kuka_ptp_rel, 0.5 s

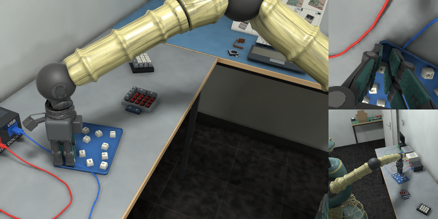R joints 118 1 51 75 -49 -66 23, 816 155 29, 0 0 -100, 53 -85 0, 14. Torso joints 484. Camera 339 600 670, 34 -73 -60, -87 -48 10

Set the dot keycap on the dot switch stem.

PTP_REL {A1 1.95, A2 4.93, A3 1.62, A4 4.18, A5 -2.06, A6 -1.56, A7 -7.12}
GRIP(9.7)
